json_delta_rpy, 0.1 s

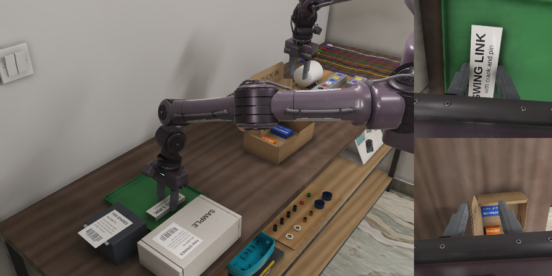R 546 -256 206, 0 0 -100, -100 8 0, 46. L 592 416 21, 1 14 -99, 100 -5 0, 39. Base. Camera -81 1070 823, 53 -66 -53, -78 -62 -1

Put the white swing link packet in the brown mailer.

{"left": {"position": {"x": -0.4, "y": 0.1, "z": 12.5}, "grip": 0.33}}
